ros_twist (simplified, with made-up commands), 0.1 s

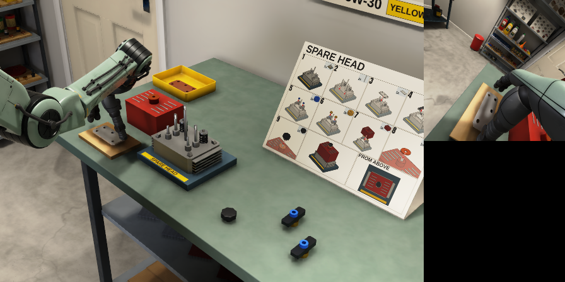R 673 217 54, 0 0 -100, 18 98 0, 115, tips 19 -13 147, 31 126 149, 9 126 150, -14 49 80. Base. Camera -168 -759 785, 68 51 -53, 59 -80 0

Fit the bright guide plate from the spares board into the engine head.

twist: {linear: {x: -0.001, y: 0.000, z: -0.052}, angular: {x: 0.00, y: 0.00, z: 0.00}}
gripper: {position: 0.115}
thumb: {thumb_x: 0.000, thumb_y: 0.000, thumb_z: 0.000}
index: {index_x: 0.000, index_y: 0.000, index_z: 0.000}
middle: {middle_x: 0.000, middle_y: 0.000, middle_z: 0.000}
ring: {ring_x: 0.000, ring_y: 0.000, ring_z: 0.000}
cmd_vel: {linear: {x: 0.000, y: 0.000}, angular: {z: 0.00}}
